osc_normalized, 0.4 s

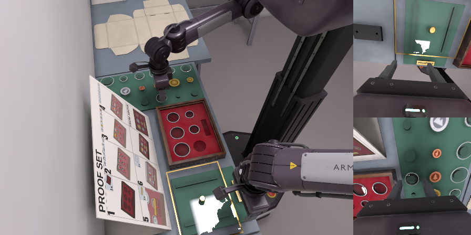R 376 -190 52, 0 0 -100, -15 -99 0, 53. L 314 308 99, 0 -1 -100, -15 -99 1, 81. Base. Camera 562 462 822, -21 -55 -81, -93 37 -1

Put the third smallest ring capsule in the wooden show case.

[-0.002, 0.006, -0.059, 0.000, 0.000, 0.000, 0.03, 0.000, 0.000, 0.000, 0.000, 0.000, 0.000, -0.47, 0.000, 0.000, 0.000]
